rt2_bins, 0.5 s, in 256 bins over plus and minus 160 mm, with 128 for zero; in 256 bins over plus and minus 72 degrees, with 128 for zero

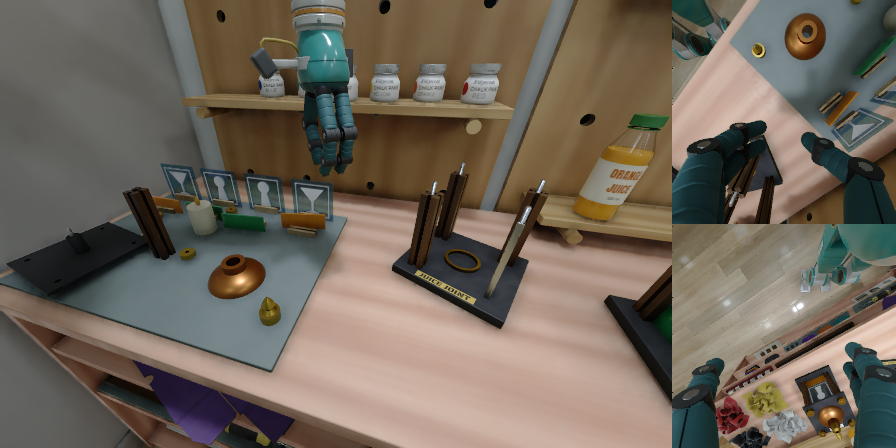R 270 -327 386, 0 0 -100, 0 100 0, 126, tips 0 -75 146, 12 74 147, -12 74 147. L 412 327 208, -1 -4 -100, 33 94 -4, 37, tips 0 27 146, 12 -27 147, -12 -27 147. Base. Head 45 32. Camera 172 63 319, 60 60 -53, 71 -71 0

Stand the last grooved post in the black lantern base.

0 128 128 128 128 128 128 0 128 128 128 128 128 128 128 128 128 66 200 120 127 128 100 179 128 128 128 128 128 128 128 128 128 128 128 128 128 128
